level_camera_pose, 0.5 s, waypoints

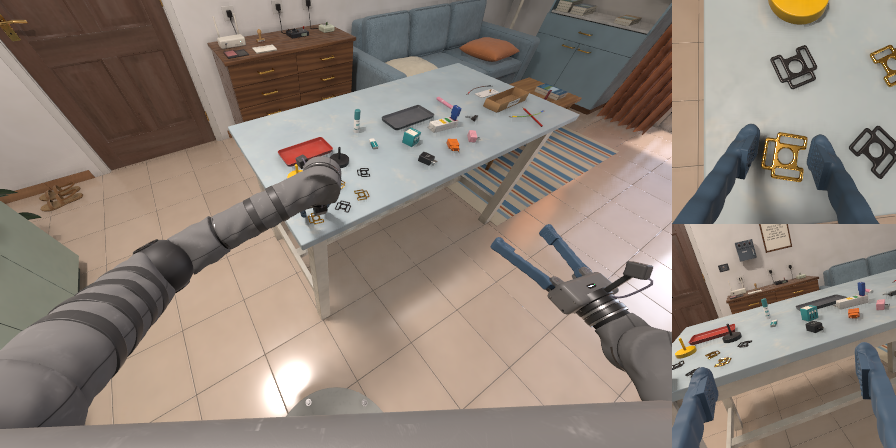R 414 464 339, -30 7 95, 95 6 30, 124. L -69 579 532, -15 87 48, 95 0 31, 45. Camera 621, 0 77 63, 100 0 0
R604616335470507595595506530124 L483645383485587548595500531045

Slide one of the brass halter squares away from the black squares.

R603616335 L483650383485586548595499531031
